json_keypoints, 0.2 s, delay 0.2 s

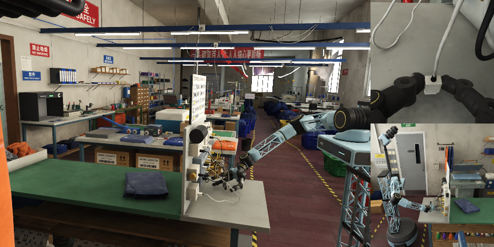R 651 -209 40, 50 73 -46, 85 -51 10, 16, tips 0 -20 175, 30 117 163, 0 19 177, -30 118 163. Base. Camera 876 1412 702, 4 -99 -15, -100 -5 3
{"arm": {"points": [591.2, -297.5, 96.0, 635.6, -200.3, 38.6, 665.9, -218.6, 42.2], "thumb": [0.0, -20.3, 175.1], "index": [30.3, 117.5, 163.1], "middle": [0.0, 18.7, 177.2], "ring": [-30.3, 117.8, 162.9]}, "base": [0.0, 0.0, 0.000]}

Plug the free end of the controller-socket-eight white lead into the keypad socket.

{"arm": {"points": [580.8, -299.3, 98.6, 631.4, -205.9, 41.9, 649.2, -216.6, 44.0], "thumb": [0.0, 0.4, 165.7], "index": [30.3, 105.0, 171.8], "middle": [0.0, -13.5, 161.5], "ring": [-30.3, 104.6, 171.7]}}
